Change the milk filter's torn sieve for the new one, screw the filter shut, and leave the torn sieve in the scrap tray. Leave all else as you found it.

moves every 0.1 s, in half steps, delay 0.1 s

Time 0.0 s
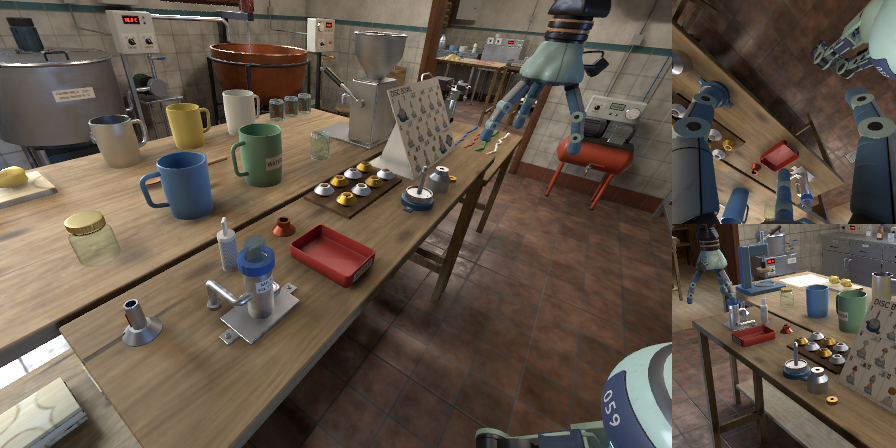C534 R589541396500600501468501405142t500418647i571541647m429541647e618456317

hold
B505500500
B516500500
B532500500
B545500500
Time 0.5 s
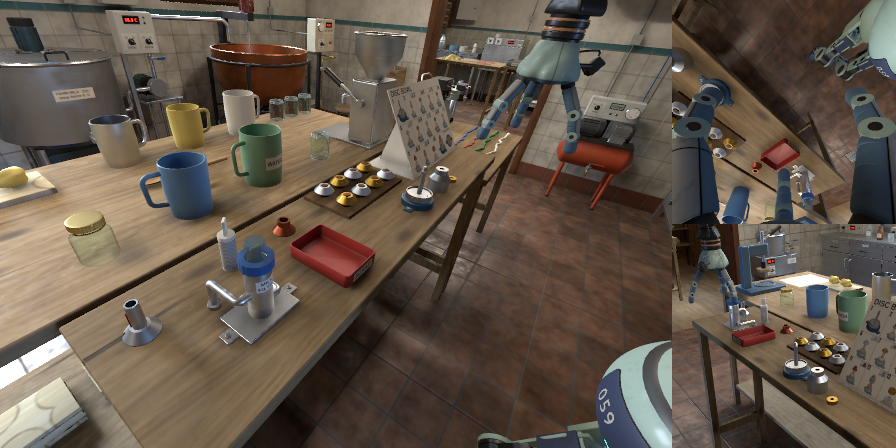C534 R586541397499600501468501405142t500418647i571541647m429541647e616456318

B553500500
B555500500
B552500501
B543500501
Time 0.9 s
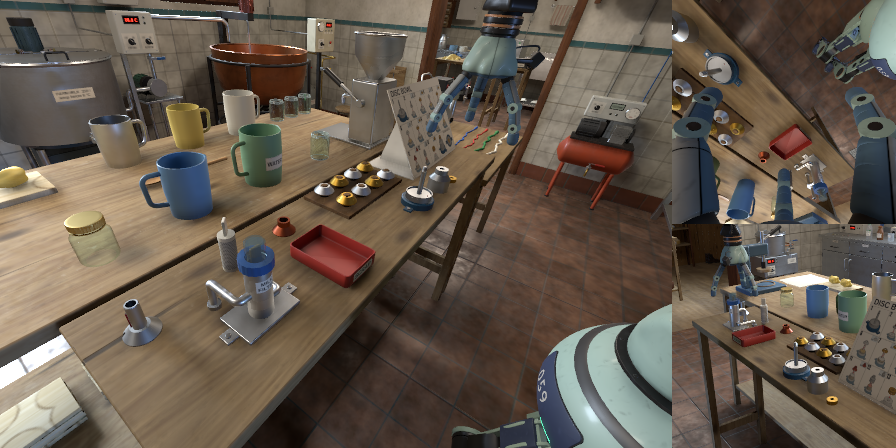C534 R564541405500600501468501405142t500418647i571541647m429541647e595456325

B529500500
B513500500
hold
hold
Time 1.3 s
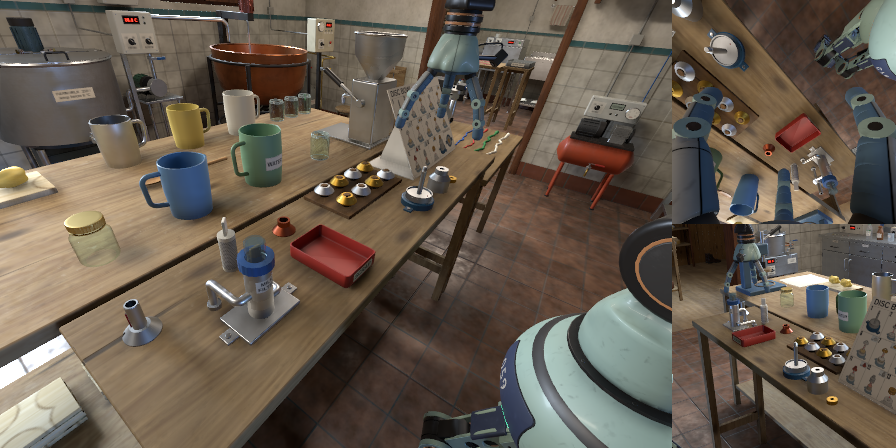C534 R552541408500600501468501405142t500418647i571541647m429541647e582456330

hold
hold
hold
hold
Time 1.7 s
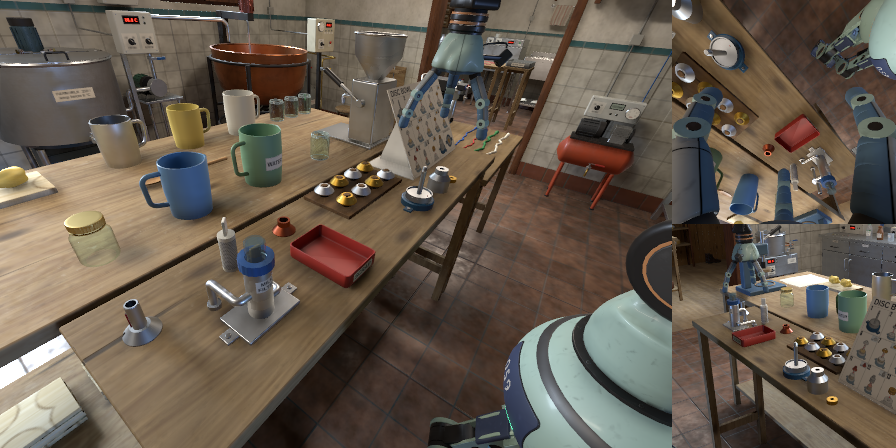C534 R554541408500600501468501405142t500418647i571541647m429541647e583456329

hold
R481500485500548500500t500509500i492495500m508495500
R459502471499594499500t500512500i490494500m510494500
R440504456499612499500t500511500i491495500m509495500
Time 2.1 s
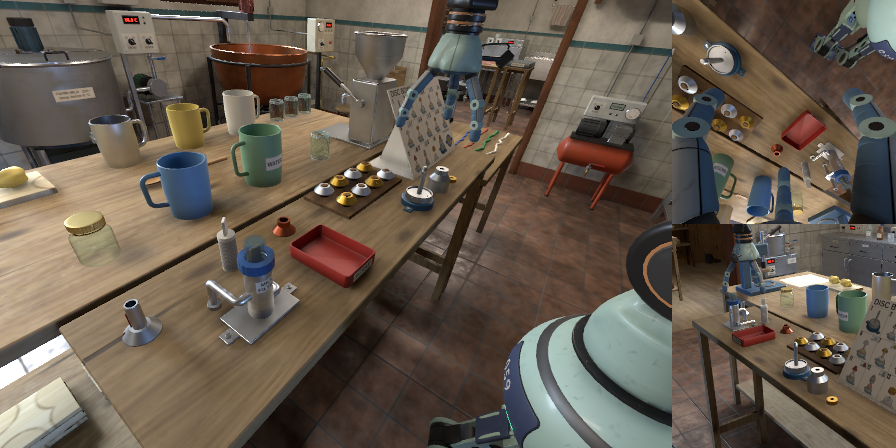C534 R551541406500600501446501416136t500424647i566538647m434538647e583456329

R430506447500614500500t500508499i491495499m509495499
R425508443500614500500t500506500i491495500m509495500
R424510441499614501500t500505500i491495500m509495500
R422512443499614501500t500506500i491495500m509495500
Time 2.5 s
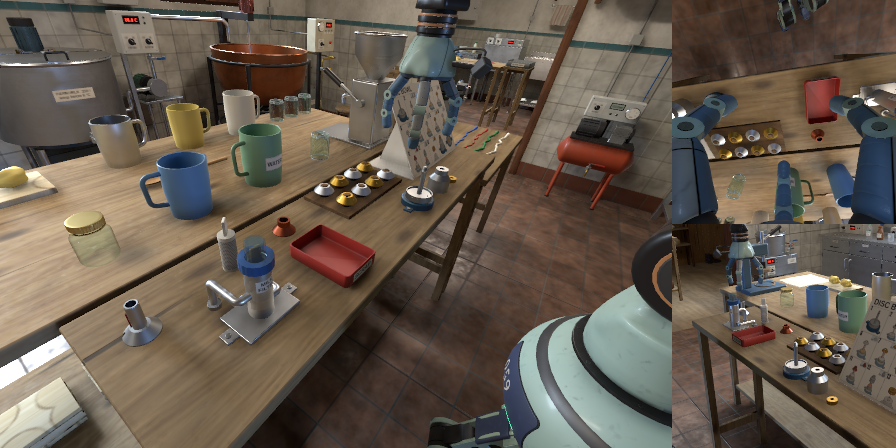C534 R536543394501600501401501484111t500435647i554531647m446531647e581455325

R421514441500614500500t500507500i496498500m504498500
R422516443500614500500t500508500i496498500m504498500
R422516443500614500500t500499500i496498500m504498500
R424516444499612501500t500506501i485491499m515491499
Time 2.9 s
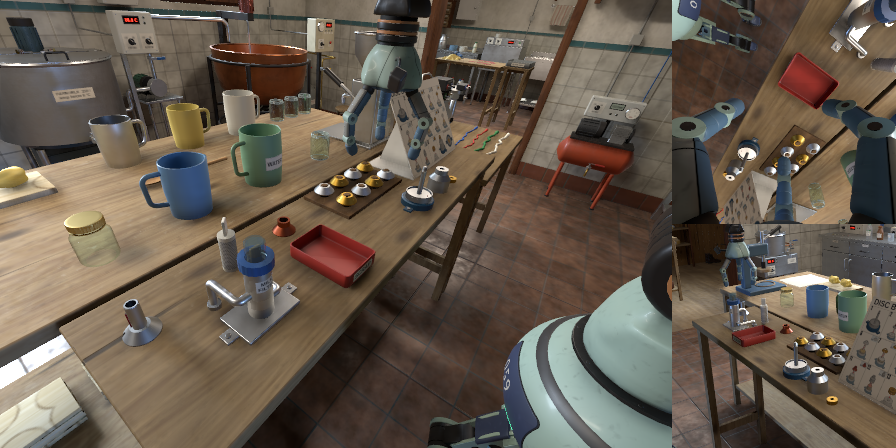C534 R519546382501600501424500564096t500443647i548528647m452528647e578456325

R422518443499614501500t500503500i500499500m501500500
R424522441500616500500t500505500i498499500m502499500
R422522443500614500500t500501499i507504500m493504500
R422524443501614501500
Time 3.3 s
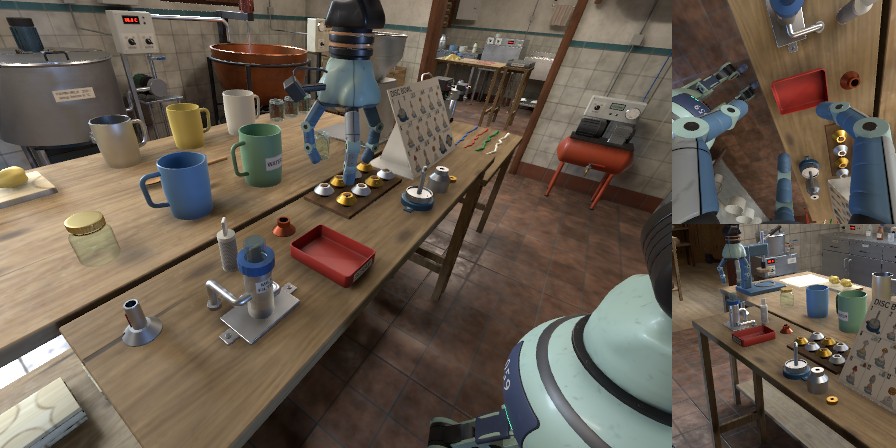C534 R502550369501600500499500600085t500446647i543524647m458525647e571458326

R427526444501614501500
R425528443501616501500
R425530445500614500500
R430534450499612501500
